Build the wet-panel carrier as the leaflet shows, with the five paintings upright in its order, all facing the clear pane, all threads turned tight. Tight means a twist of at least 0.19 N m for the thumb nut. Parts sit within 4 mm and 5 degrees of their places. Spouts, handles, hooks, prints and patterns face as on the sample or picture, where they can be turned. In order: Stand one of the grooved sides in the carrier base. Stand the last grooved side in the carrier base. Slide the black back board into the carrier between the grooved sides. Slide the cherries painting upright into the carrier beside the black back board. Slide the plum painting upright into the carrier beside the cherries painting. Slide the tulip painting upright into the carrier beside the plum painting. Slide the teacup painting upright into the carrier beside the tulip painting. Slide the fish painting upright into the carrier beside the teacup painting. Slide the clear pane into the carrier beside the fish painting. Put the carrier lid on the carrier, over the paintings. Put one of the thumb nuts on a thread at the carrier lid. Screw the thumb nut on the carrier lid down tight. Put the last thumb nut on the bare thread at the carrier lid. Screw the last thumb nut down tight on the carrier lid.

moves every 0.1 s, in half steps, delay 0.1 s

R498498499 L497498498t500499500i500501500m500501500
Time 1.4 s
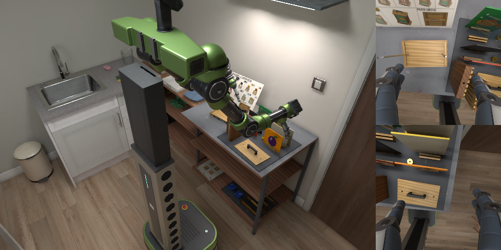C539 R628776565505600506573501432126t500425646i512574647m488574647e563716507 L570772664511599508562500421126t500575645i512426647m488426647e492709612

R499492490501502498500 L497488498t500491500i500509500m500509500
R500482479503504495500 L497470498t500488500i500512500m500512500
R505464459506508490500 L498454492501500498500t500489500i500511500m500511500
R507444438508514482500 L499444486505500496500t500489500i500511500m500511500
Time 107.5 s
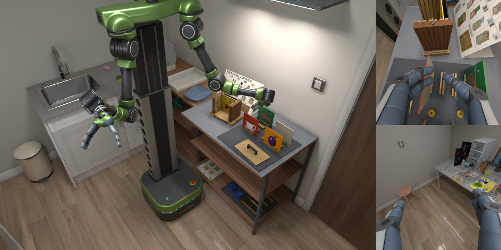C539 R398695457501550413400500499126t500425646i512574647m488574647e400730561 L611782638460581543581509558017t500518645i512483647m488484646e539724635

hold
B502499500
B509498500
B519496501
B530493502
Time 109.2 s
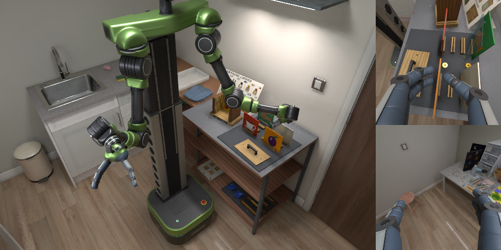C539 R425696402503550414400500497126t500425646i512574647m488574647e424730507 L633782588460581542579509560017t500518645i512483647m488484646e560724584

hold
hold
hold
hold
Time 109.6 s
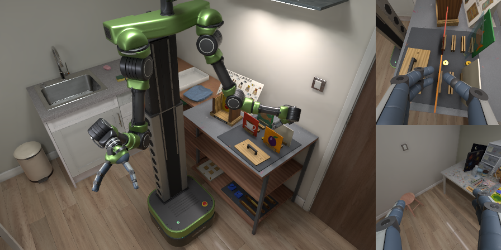C539 R425695401503550413400500497126t500425646i512574647m488574647e425730505 L633782587460582541579509560017t500518645i512483647m488484646e561724582

hold
hold
hold
hold
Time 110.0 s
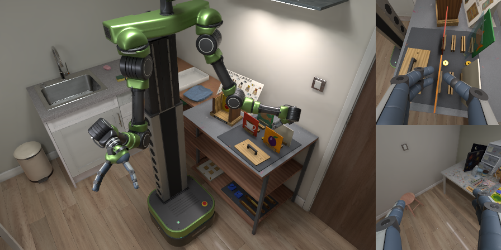C539 R426695400503550414400500497126t500425646i512574647m488574647e425730505 L634782586459581542579509560017t500518645i512483647m488484646e562724582

hold
L499508502
L500520496
L501528494501500498500
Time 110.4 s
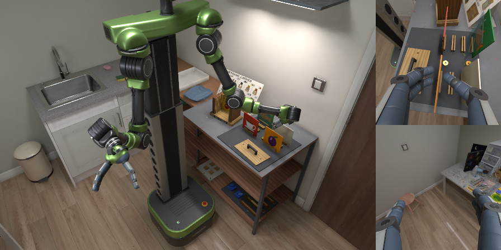C539 R425695401503550413400500497126t500425646i512574647m488574647e425730505 L634783587460581542579509560017t500518645i512483647m488484646e562723582

R501500498 L500530496
hold
L499512502
hold
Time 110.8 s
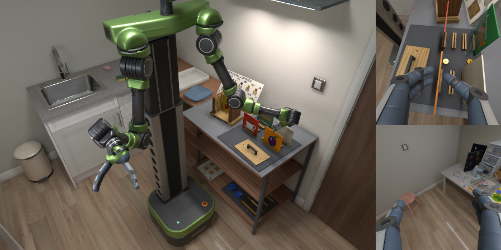C539 R426695400503550414400500497126t500425646i512574647m488574647e425730504 L634787586460581542579508560017t500518645i512483647m488484646e563723581

L498500503
hold
hold
hold
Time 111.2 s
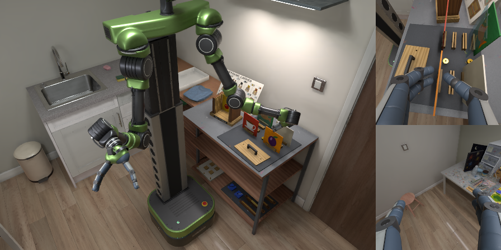C539 R426695400503550414400500497126t500425646i512574647m488574647e425730505 L634788586460582542579508560017t500518645i512483647m488484646e563723581

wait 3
L499510502
L500522500
L501536498
L501542498
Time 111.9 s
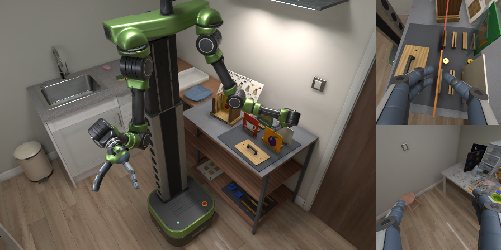C539 R426695401503550414400500497126t500425646i512574647m488574647e425730505 L634790586460581542579508560017t500518645i512483647m488484646e564722581

L500540500
L500534500
L497524501
hold
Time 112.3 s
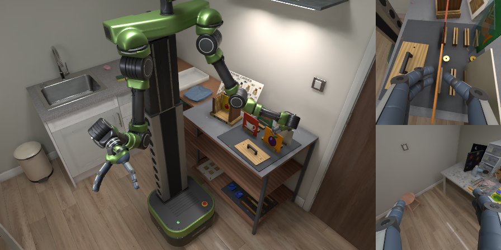C539 R426695400503550414400500497126t500425646i512574647m488574647e425730505 L634796586460581542579508560017t500518645i512483647m488484646e566721580

hold
hold
hold
L499498502t500495500i500505500m500504500
hold
